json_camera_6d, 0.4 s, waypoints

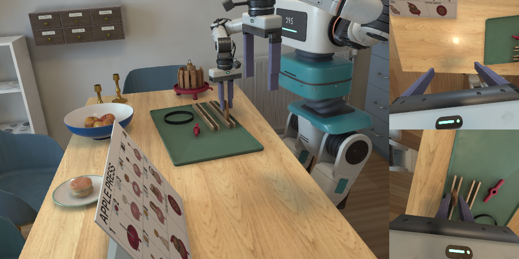R 135 -101 1602, 6 92 40, -93 20 -31, 26. L 176 -136 1000, 6 92 40, -30 -36 88, 128. Base. Camera 640, -6 -92 -40
{"right": {"position": [0.135, -0.101, 1.602], "rotation": [0.366, 0.349, -0.862, -0.928, 0.201, -0.313], "gripper": 0.026}, "left": {"position": [0.176, -0.136, 1.000], "rotation": [-0.951, 0.175, -0.255, -0.303, -0.363, 0.881], "gripper": 0.128}, "base": [0.000, 0.000, 0.000]}

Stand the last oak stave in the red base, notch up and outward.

{"right": {"position": [0.135, -0.101, 1.601], "rotation": [0.367, 0.348, -0.862, -0.928, 0.200, -0.315], "gripper": 0.000}, "left": {"position": [0.176, -0.136, 1.000], "rotation": [-0.951, 0.175, -0.255, -0.303, -0.363, 0.881], "gripper": 0.128}, "base": [0.000, 0.000, 0.000]}
